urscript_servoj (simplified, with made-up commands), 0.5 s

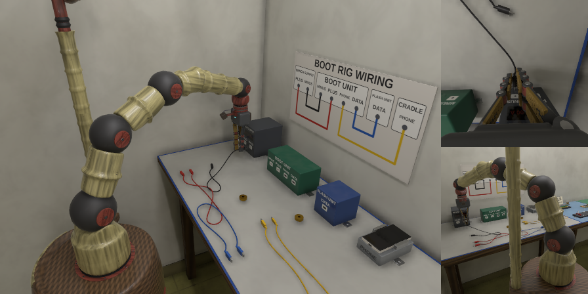R joints -51 25 33 50 0 71 25, 485 558 881, 0 0 -100, -43 90 0, 10. Torso joints 37. Base. Camera 413 -717 1529, -1 89 -45, 100 0 -2
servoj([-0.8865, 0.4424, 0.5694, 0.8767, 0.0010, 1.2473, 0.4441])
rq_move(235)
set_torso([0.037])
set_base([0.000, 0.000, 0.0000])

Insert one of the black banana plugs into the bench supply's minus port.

servoj([-0.8874, 0.4473, 0.5656, 0.8718, 0.0011, 1.2513, 0.4448])
rq_move(255)
set_base([0.000, 0.000, -0.0001])
